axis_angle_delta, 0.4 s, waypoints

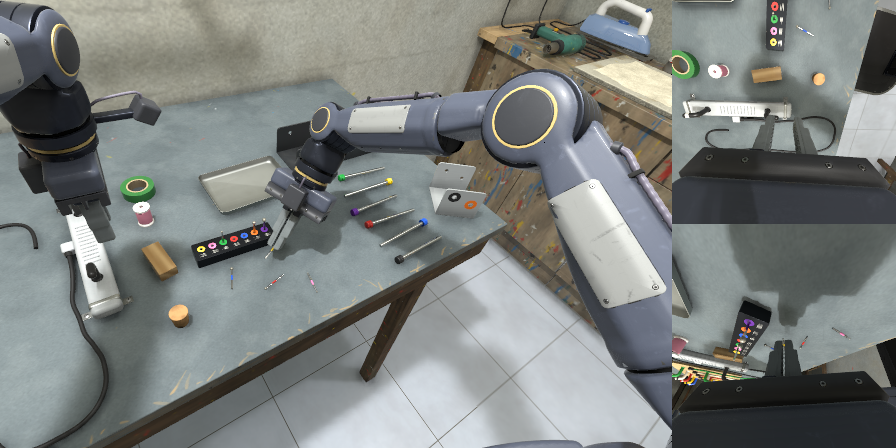R 579 9 45, -25 51 -82, -76 -63 -16, 2. L 570 251 170, -1 0 -100, -99 -13 1, 26. Camera 165 147 554, 60 -36 -72, -39 -91 14

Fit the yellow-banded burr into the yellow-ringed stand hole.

right position: 0.4 2.5 2.2; rotation: -0.10 -0.76 0.64 28.9; gripper: 0.0
left position: 0.0 0.0 0.0
